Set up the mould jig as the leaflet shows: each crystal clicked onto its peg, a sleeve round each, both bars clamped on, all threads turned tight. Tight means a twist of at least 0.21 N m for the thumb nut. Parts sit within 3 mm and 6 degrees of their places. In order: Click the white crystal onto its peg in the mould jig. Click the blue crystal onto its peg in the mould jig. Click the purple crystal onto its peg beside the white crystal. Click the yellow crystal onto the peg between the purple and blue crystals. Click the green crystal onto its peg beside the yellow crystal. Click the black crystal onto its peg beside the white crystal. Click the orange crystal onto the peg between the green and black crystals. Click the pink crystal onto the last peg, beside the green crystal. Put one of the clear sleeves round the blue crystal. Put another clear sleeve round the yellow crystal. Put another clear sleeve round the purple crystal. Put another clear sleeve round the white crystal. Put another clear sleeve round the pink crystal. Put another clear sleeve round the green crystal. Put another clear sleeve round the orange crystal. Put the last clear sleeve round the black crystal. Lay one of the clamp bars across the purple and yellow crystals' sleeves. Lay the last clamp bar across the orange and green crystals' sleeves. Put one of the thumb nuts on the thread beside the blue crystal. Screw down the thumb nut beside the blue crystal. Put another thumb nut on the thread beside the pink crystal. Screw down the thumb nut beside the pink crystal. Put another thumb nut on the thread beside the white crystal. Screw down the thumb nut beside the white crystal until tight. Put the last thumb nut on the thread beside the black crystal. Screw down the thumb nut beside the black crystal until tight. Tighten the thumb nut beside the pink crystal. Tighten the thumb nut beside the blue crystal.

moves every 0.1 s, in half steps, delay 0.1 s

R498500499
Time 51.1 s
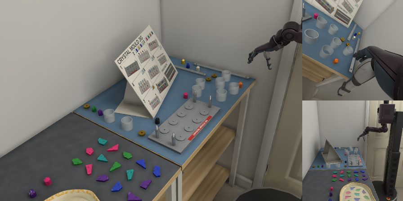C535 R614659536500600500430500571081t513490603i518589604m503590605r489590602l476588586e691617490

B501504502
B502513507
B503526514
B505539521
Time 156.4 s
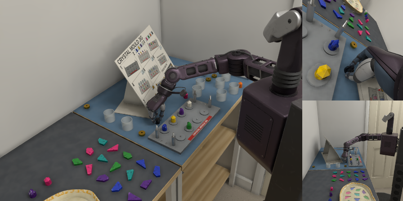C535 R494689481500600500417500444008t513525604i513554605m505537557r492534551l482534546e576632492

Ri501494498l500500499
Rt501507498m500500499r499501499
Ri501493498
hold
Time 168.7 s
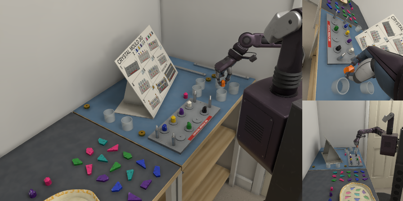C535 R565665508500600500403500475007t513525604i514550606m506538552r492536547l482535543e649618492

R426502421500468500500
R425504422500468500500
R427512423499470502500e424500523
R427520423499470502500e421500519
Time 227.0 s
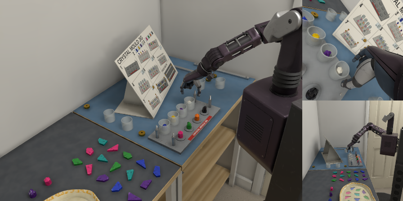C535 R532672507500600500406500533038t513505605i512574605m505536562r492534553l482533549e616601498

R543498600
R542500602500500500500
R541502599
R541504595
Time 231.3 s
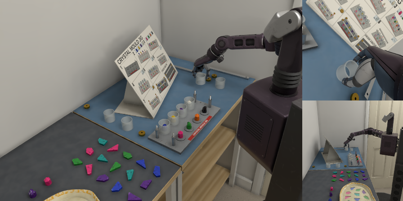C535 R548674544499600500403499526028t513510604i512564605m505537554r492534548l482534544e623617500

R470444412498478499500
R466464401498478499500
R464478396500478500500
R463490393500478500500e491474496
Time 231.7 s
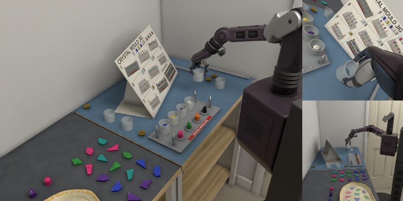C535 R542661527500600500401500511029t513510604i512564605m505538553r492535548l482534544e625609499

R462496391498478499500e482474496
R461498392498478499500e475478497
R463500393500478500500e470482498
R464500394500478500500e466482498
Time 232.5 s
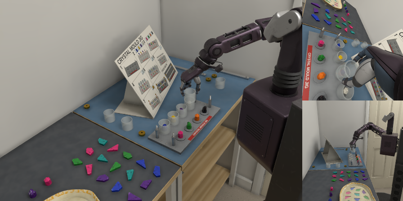C535 R527660484500600500402500479029t513510604i512564605m505538553r492535548l482534544e613599497

R463500393500478500500e434480486
R463500393500478500500e429480481
R466506401500480500500e428486479
R475534429499486502500e441502484
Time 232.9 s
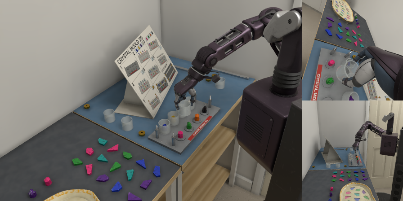C535 R520660462500600501407500464029t513510604i512564605m505538553r492535548l482534544e599594494

R488564464497492501500e456520496
R499570488e472534505
R501560498e482540510
R500536500e492530507
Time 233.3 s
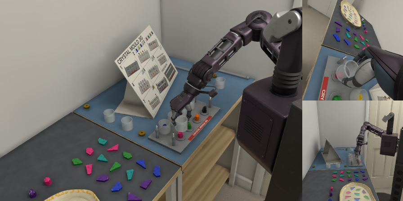C535 R516670452500600500410500457029t513510604i512564605m505538553r492535548l482534544e589597492

Re498512504
R499500497
hold
R499502497
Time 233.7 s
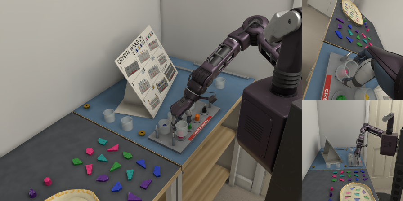C535 R516675452500600500410500457029t513510604i512564605m505538553r492535548l482534544e588601493

R496510498
R495520498
R495524498
R496522498
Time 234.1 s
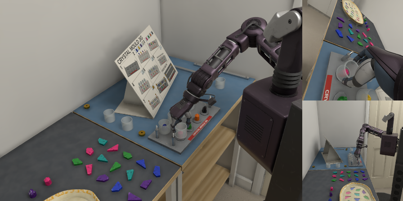C535 R516678452500600499410500457029t513510604i512564605m505538553r492535548l482534544e587603493

R498516499
R501512498
hold
R501502498
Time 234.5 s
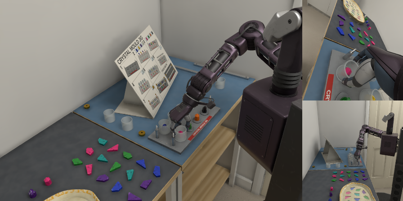C535 R515681452500600500410500457029t513510604i512564605m505538553r492535548l482534544e586606494

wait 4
R498502499
hold
R501502498
hold
hold
Rt500508499i501493499r500501499l500501499
Rt500503500i500497500r500501500l500501500
Rt500499500i500501500r500499500l500500501
Rt500497500i500503500r500499500l500499501
Rt500495500i500505500
R498500499
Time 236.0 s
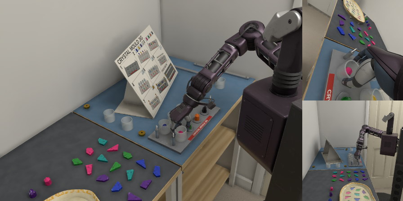C535 R516682452500600500410500457031t513509604i512566605m505538553r492534548l482534544e586606494

Rt500498500i500504500m500499502r500500501l501500501
Rm500500505r500500503l500500502
Rt500501500m500500505
Rm500500505r500499505
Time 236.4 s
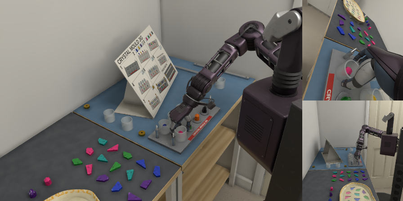C535 R515682452500600500410500457036t513505604i512571605m505537555r492534549l482534545e586606494

R499496497m500500504l500500501
R499480497m500499504r500500504l500500501e508494501
R501460498t500498500i500503500e516492503
R501448498l501500501e519482502
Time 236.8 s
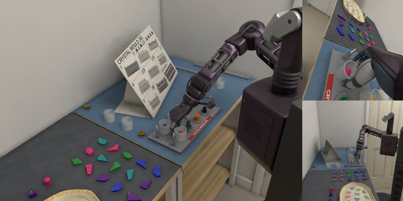C535 R515680452500600500410500457036t513506604i512571605m505537561r492533553l481534546e587606494

R501444498r500500501l501500501
R498450499l500500501
R499462497l500500501
R499478497l500500501
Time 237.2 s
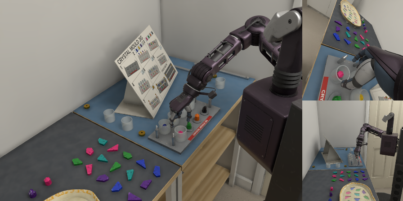C535 R516669452500600500410500457038t513504604i512574605m505536562r492534555l482533548e590601494

Rl501499502
R498500499
Rl500500501
B500500501
B500500507
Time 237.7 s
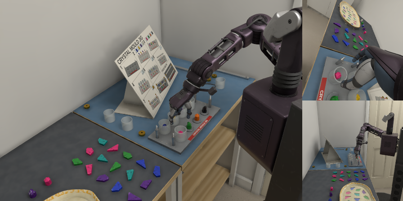C535 R515667452500600499410500457039t513504604i512574605m505536562r492534555l482533550e591600494

B500500519
B500500533
B500500546
B500500557
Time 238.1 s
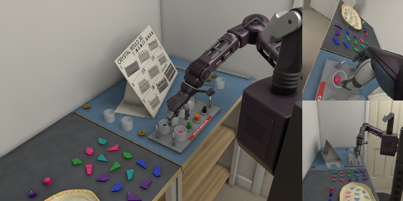C535 R513667448500600499412499452039t513504604i512574605m505536562r492534555l482533550e585600494

B500500565
B501500572
B501500577
B500500576
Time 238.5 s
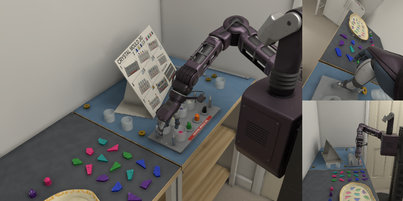C535 R503667434500600499423500437039t513504604i512574605m505536562r492534555l482533550e566600492

B500500574
R502498496502500501500 B500500569
B501500562
B501500552
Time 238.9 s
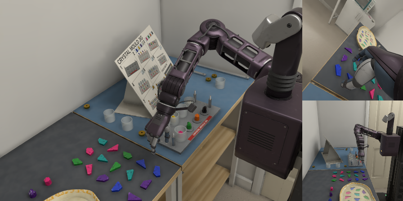C535 R495667416500600500438500421039t513504604i512574605m505536562r492534555l482533550e545600486

B500500541
B500501528
B500500514
R501500498
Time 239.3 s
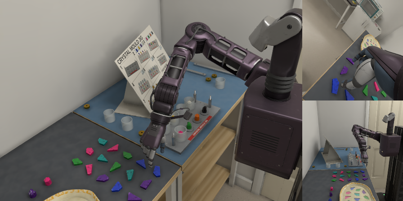C535 R493667404500600500449500414039t513504604i512574605m505536562r492534555l482533550e533599480

hold
hold
hold
R489500526500508500500
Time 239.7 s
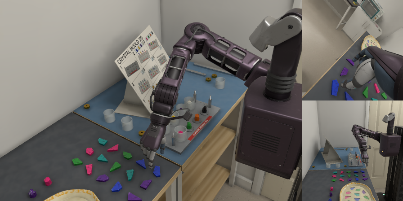C535 R493667404500600500449500414039t513504604i512574605m505536562r492534555l482533550e532599480

R477500556500516500500
R466500581500524500500
R460500594500528500500
R457500599500528500500e537508539
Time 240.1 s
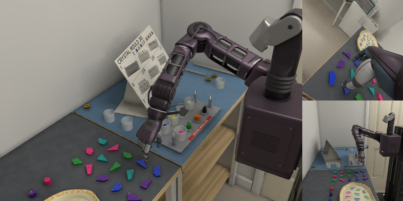C535 R488667414500600500441500419039t513504604i512574605m505536562r492534555l482533550e536601486

R457500599500528500500
R457498599502530501500
R457500599503530499500
R457500599503528499500
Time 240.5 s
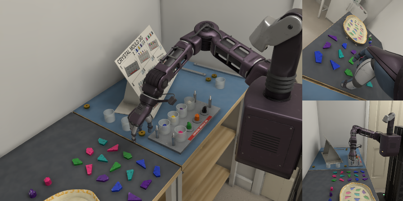C535 R479667435500600499425499434039t513504604i512574605m505536562r492534555l482533550e544604494

R457500601500530500500e519512517
R456498598500530500500e512512512
R456500598502530501500e507510508
R462510590502528501500
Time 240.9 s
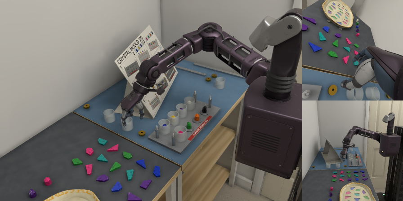C535 R470667457500600499413500451039t513504604i512574605m505536562r492534555l482533550e548607498

R465522583502526501500
R475534557502522501500
R487538529502516501500
R494526508
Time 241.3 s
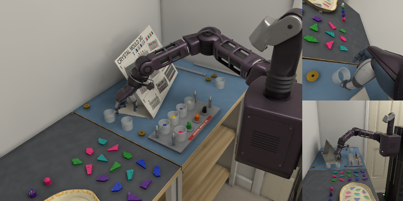C535 R463671474501600500405500468039t513504604i512574605m505536562r492534555l482533550e547611498

hold
hold
hold
hold
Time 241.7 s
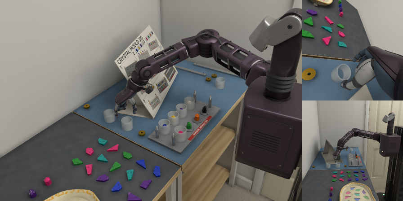C535 R462674475500600500404500471039t513504604i512574605m505536562r492534555l482533550e547613498

hold
R500498496
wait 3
R502510496500502500500
R502522496
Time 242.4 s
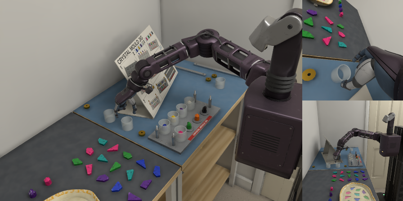C535 R462674475500600500404500471039t513504604i512574605m505536562r492534555l482533550e546613498

R502532496
R503536499
R503532499e496510498
R502524496
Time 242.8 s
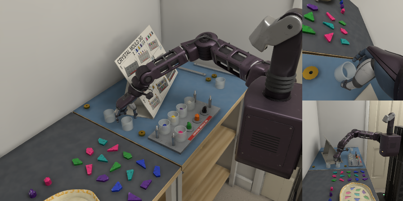C535 R463681475500600500404500472039t513504604i512574605m505536562r492534555l482533550e546616498

R500512496
hold
hold
Rt500505500i500494500
hold
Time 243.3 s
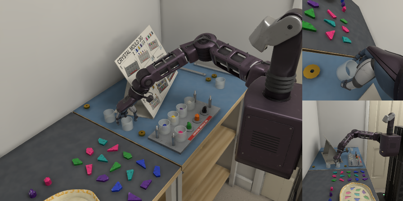C535 R462684475500600500404500472039t513504604i512574605m505536562r492534555l482533550e545617498

Rt500505500i500494500
Rt500504500i500495500
Rt500504500i500495500
Rt500504500i500495500
Rt500502500i501498500
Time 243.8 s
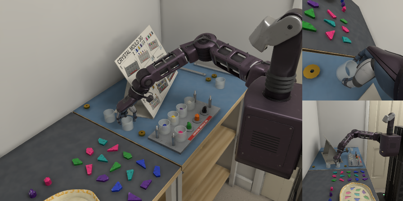C535 R462684475500600500404500472029t513510604i512566605m505536562r492534555l482533550e545617498

Rt500507500i501494500m500500498r500500499l500500499
Rt500509499i501492499m500500497r500500497l501500498
hold
Rt501510499i501490499m500500497l501500498
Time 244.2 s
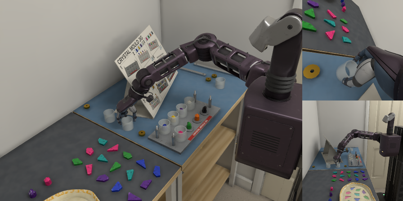C535 R463684475500600500404500472028t513511604i513566605m505536560r492534554l482533548e545617498

Rm500500497r500500498l500500498
Rr500500498
R501494498500498500500m500500497r500500498l500500498
R505470498500488500500
R512444497500476500500m500500497r500500498l500501498
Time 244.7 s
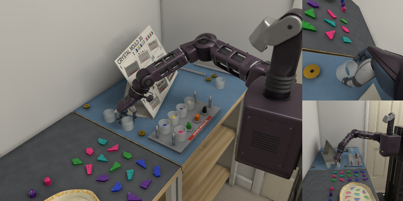C535 R462683475500600500404500471028t513511604i513565605m505536557r492534551l482533546e545617498

R527428493500468500500
R542430490500464500500
R559440487500464500500m500501499r500501498l500501499
R572454486500462500500e550486525
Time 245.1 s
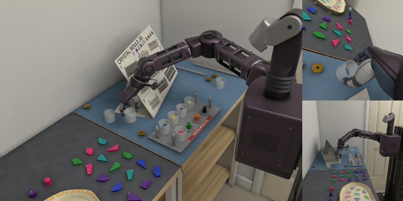C535 R468671474500600500412500452028t513511604i513565605m506536554r492534549l482534544e551615501

R584470485500462500500
R586484484500462500500
R589492483499462497500r499501499l500500499
R587498482499462497500
